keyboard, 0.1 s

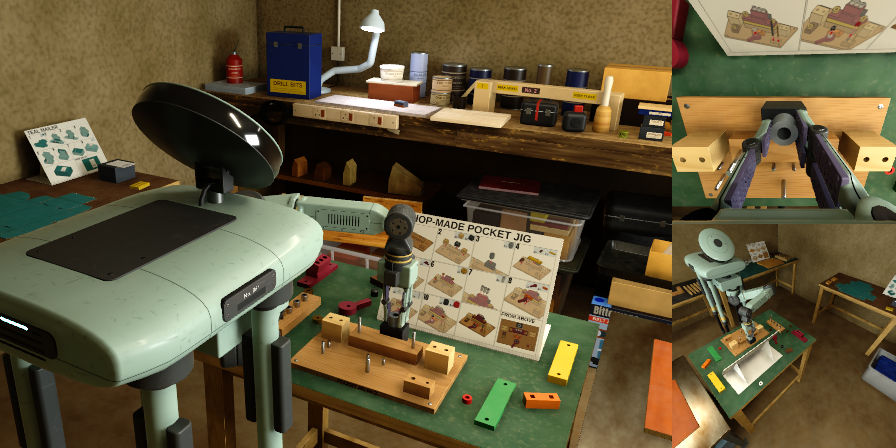R 160 766 1359, 1 100 0, 88 -1 -47, 29. Base. Camera 1691, 1 36 93, 100 -2 0

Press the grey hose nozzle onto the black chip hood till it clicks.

> r5 x28
